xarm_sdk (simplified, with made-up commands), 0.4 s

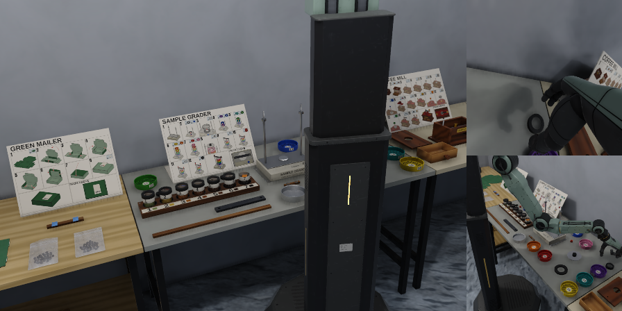R 674 -317 94, 0 1 -100, 95 -32 0, 81, tips 19 5 148, 31 106 150, 8 106 149, -13 48 79. Base. Camera -1434 398 957, 91 -2 -42, -5 -100 -6
arm.set_servo_cartesian([673.6, -317.0, 93.7, -179.8, -0.4, 71.0])
arm.set_gripper_position(600)
arm.move_thumb(19.4, 5.5, 148.2)
arm.move_index(30.8, 106.0, 149.7)
arm.move_middle(8.1, 105.9, 149.4)
arm.move_ring(-13.5, 48.5, 79.5)
base.move(0.0, 0.0, 0.0)

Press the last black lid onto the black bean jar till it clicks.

arm.set_servo_cartesian([680.8, -342.7, 81.8, -180.3, -0.1, 69.6])
arm.set_gripper_position(602)
arm.move_thumb(19.8, 5.3, 148.1)
arm.move_index(31.0, 106.0, 149.4)
arm.move_middle(8.0, 106.1, 149.4)
arm.move_ring(-13.4, 48.0, 79.4)
